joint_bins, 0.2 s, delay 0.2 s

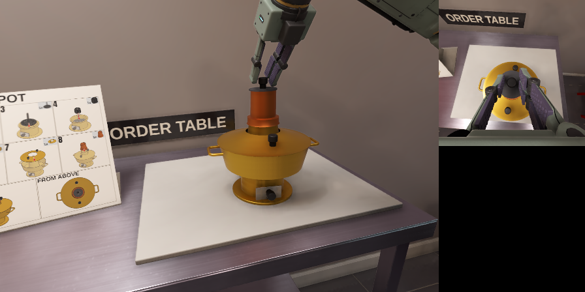R joints 41 122 -51 97 -86 105 65, 701 125 295, 61 0 -80, -1 -100 0, 28. Torso joints 576. Camera 208 378 333, 90 -26 -34, -30 -95 -5

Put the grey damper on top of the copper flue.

128 130 130 126 130 130 128 72 128
